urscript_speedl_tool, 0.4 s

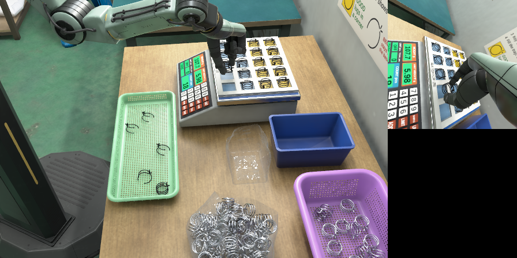R 72 661 910, 15 98 -12, 59 1 80, 13, tips 20 33 149, 21 77 150, 8 53 78, -14 51 69. Base. Camera 822, -3 71 70, 100 4 0

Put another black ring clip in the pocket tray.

speedl(in_tool([-0.002, -0.002, 0.015, 0.03, -0.01, 0.13]), a=5)
rq_move(255)
set_thumb([0.000, 0.000, 0.000])
set_index([0.000, 0.000, 0.000])
set_middle([0.000, 0.000, 0.000])
set_ring([0.000, 0.000, 0.000])
set_base([0.000, 0.000, 0.000])
